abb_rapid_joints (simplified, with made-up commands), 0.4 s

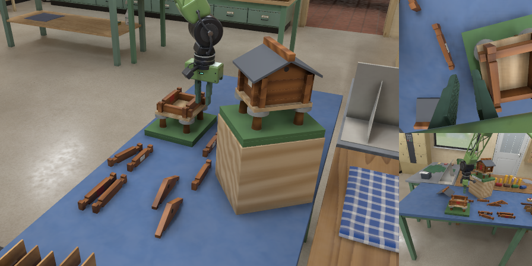R joints -11 52 97 0 30 -52, 890 163 130, 0 0 -100, -90 44 0, 23. Torso joints 782. Base. Camera 808 -998 676, 5 87 -49, 100 -5 2
MoveAbsJ [-11.1,52.5,97.4,-0.2,30.3,-52.3], v10, fine, tool0;
g_MoveTo 23.4;
Set_torso [782.3];
Set_base [0.0,0.0,0.0];

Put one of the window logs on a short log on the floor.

MoveAbsJ [-7.3,57.9,94.6,-0.2,27.7,-57.2], v300, fine, tool0;
g_MoveTo 26.0;
